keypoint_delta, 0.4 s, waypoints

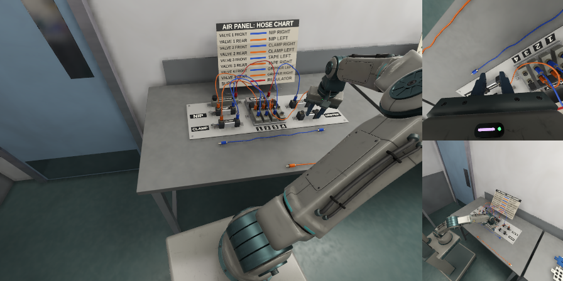R 424 522 582, 7 99 15, -92 1 38, 30. Base. Camera 657, 0 77 64, 100 0 0

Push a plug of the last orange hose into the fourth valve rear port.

R498500479439497409460497440
